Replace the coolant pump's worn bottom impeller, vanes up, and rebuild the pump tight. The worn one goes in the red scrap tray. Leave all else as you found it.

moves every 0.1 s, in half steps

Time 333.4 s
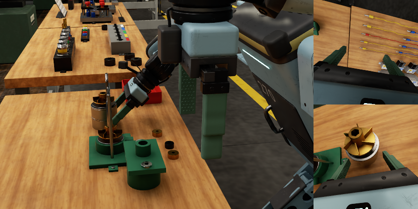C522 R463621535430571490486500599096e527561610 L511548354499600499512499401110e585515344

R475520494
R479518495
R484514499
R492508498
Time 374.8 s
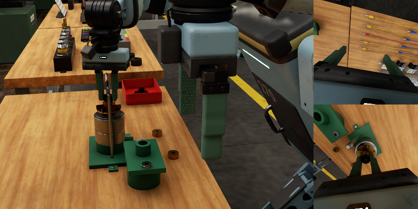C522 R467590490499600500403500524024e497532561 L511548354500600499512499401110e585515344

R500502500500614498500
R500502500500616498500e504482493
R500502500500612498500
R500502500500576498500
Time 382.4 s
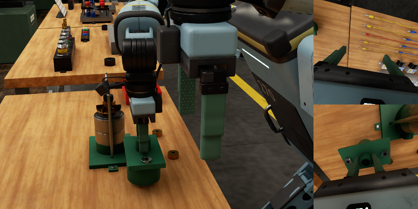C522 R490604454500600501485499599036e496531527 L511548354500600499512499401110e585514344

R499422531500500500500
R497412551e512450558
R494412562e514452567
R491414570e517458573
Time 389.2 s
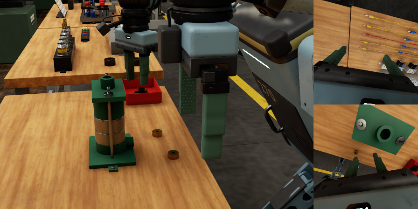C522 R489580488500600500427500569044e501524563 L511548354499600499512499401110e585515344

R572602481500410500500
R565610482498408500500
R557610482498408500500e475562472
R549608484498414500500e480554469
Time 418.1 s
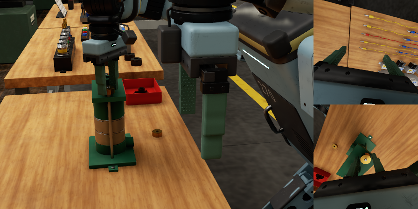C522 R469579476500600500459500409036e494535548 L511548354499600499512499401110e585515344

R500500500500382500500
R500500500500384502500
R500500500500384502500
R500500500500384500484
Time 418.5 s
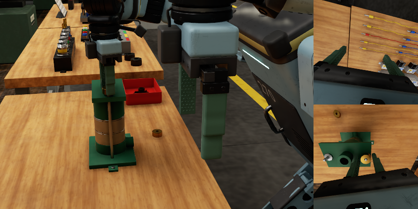C522 R469579476500600500546500411036e494538548 L511548354499600499512499401110e585515344

R500500500500452500500e500500500
R498500500500548500500
R498500500500602500500
R498502500500616500500
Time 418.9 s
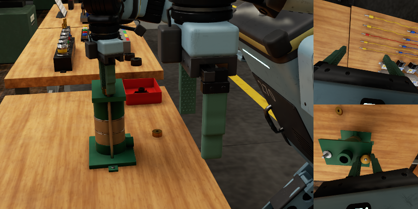C522 R469579476500600500533500406029e494537548 L511548354499600499512499401110e585514344

R500502500500620498500e504484501
R500502500500618498500
R500502500502616498500
R498502500502616498500
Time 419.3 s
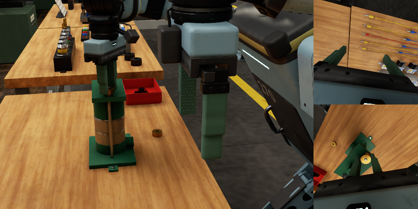C522 R469579476500600500447500415029e495534548 L511548354499600499512499401110e585515344

R498502500502616498500
R498502500502616500500e506482501
R498502500500618500500
R498502500500618500500
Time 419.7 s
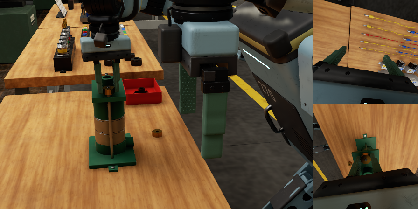C522 R469579476500600500401500487028e496531548 L511548354499600499512499401110e585514344

R498502500500618498500
R498502500500616498500e507480497
R498502500502616498500
R498502500502616500500
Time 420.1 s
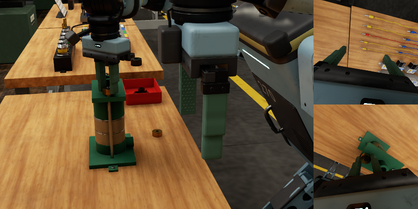C522 R469579476500600500427500569028e497527548 L511548354499600499512499401110e585515344

R498502500500584500500
R498502500500536500490
hold
hold
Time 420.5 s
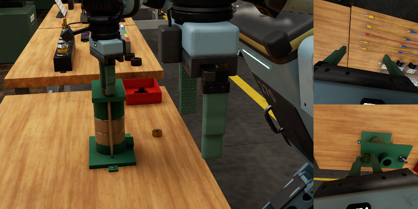C522 R469579476500600500458500591028e497526548 L511548354499600499512499401110e585515344

hold
hold
R498502500500514500500
R498502500500530500500
R498502500500536500500
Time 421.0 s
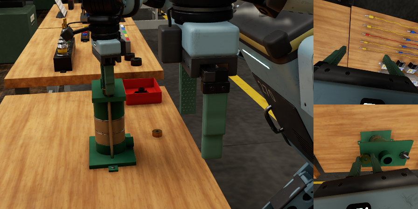C522 R469579476500600500472500596028e498525548 L511548354499600499512499401110e585515344

R498502500502536500500
R498502500502536500500
R498502500500536500500e503488495
R498502500500536500500
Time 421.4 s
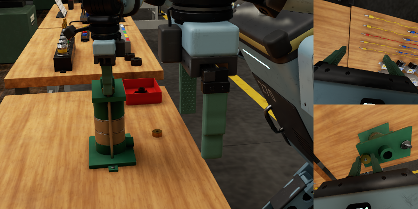C522 R469579476500600500500500600028e498523547 L511548354499600499512499401110e585515344

R498502500500536500500
R498502500500536500500
R498502500502536500500
R498502500502536500500
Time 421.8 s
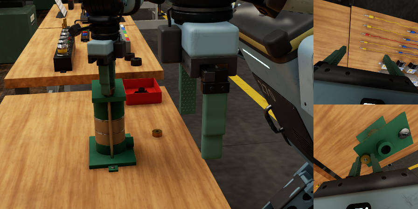C522 R469579476500600500527500596028e499522547 L511548354499600499512499401110e585515344

R498502500500536500500
R498502500500536500500
R498502500500536500500
R498502500500536500500
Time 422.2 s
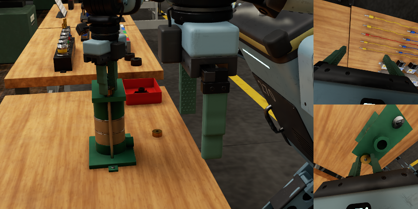C522 R469579476500600500552501585028e500520547 L511548354499600499512499401110e585515344

R498502500500536500500
R498502500500536498500
R498502500500536498500
R498502500502538500500
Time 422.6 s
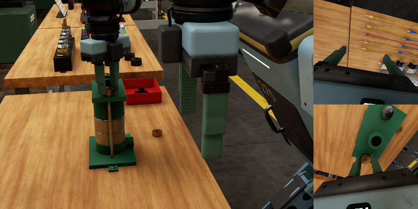C522 R469579476500600499574501568028e500519546 L511548354499600499512499401110e585515344

R498502500502538500500
R498502500500536500500
R498502502500536498500e506488493
R498502500500536498500
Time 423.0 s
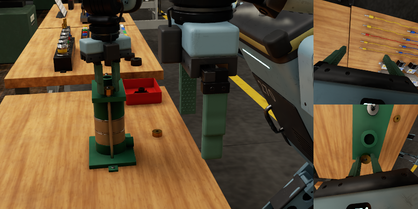C522 R469579476500600500589500545028e501517546 L511548354499600499512499401110e585515344

R498502500502536500500
R498502500502528500500
R498502502500518500500
R498502502500512500500
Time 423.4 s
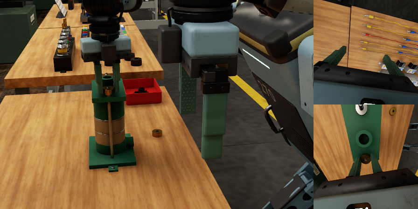C522 R469579476500600500596500528028e502515545 L511548354499600499512499401110e585515344

R498502502500512498500
R498502500500514498500
R498502500500514500500
R498502500500514500500
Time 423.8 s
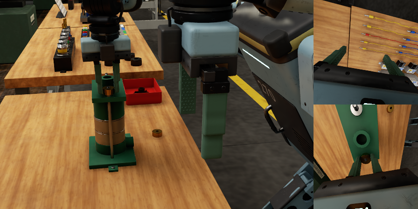C522 R469579476500600500598500519028e503515545 L511548354499600499512499401110e585515344

R498502502500514500500
R498502502500514500500
R500500500500496500500
hold
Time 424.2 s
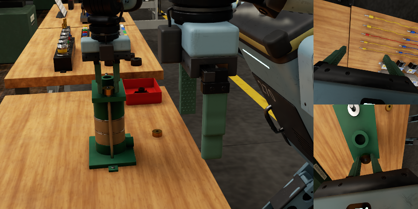C522 R469579476500600500599500517028e503514545 L511548354499600499512499401110e585515344

hold
hold
hold
R500500500500498500511
hold
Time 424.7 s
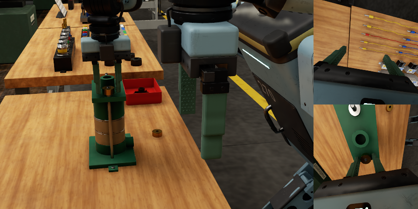C522 R469579476499600500598501517039e503514545 L511548354499600499512499401110e585515344

hold
hold
R500494500
R500482500
R505470505500490498500
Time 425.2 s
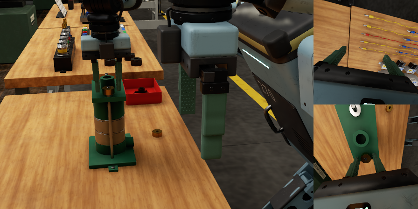C522 R469578476500600500598500518039e503514545 L511548354499600499512499401110e585515344

R519468516500468498500
R537478535500444500500
R555502555500422500500
R567524570500406500500
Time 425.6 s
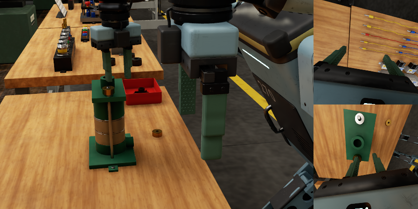C522 R477574483500600500584500555039e505513555 L511548354499600499512499401110e585515344

R568540572498400500500
R566550572498396500500
R563560569500396500500
R557568566500396500503
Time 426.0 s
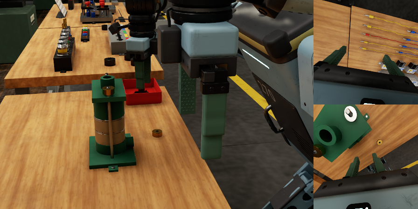C522 R492584499499600500521500598039e506522574 L511548354499600499512499401110e585515344

R550576562500396498500
R539584556500396500500e510556557
R526592549500396500500e509554545
R514596540500398500500e504556529
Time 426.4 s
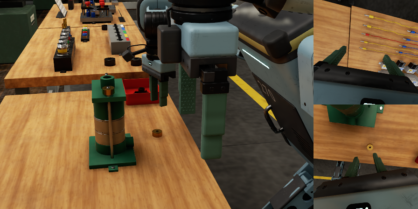C522 R501603511500600500444500583042e508535587 L511548354499600499512499401110e585515344

R497592524500406500500
R489580512500422500500
R487554505500446500500
R490530500500468500500
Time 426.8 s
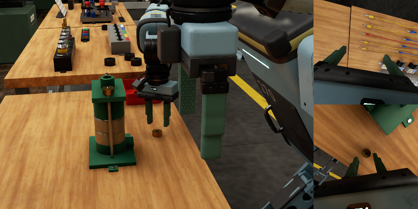C522 R499620515500600500408500539042e507545589 L511548354499600499512499401110e585515344

hold
R500502500
hold
hold
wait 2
